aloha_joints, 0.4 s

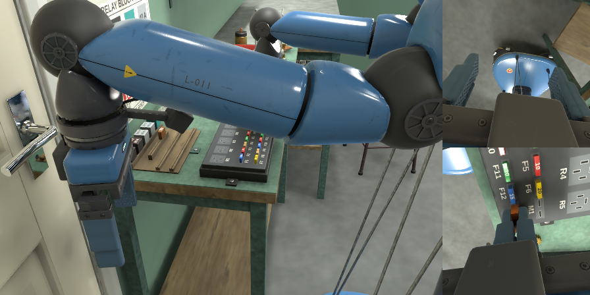R joints 23 -18 112 0 -94 -98, 304 -311 875, 0 0 -100, 97 -26 0, 8. L joints -5 21 87 0 -109 5, 557 172 988, 0 0 -100, 0 -100 0, 94. Torso joints 805. Base. Camera 438 538 1303, -2 -86 -51, -100 5 -4
[-0.092, 0.375, 1.520, 0.000, -1.895, 0.092, 1.00, 0.407, -0.312, 1.953, 0.003, -1.638, -1.715, 0.08, 0.805, 0.000, 0.000, 0.000]

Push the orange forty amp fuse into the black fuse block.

[-0.091, 0.373, 1.525, 0.000, -1.897, 0.092, 1.00, 0.407, -0.316, 1.952, 0.000, -1.631, -1.715, 0.00, 0.805, 0.000, 0.000, 0.000]
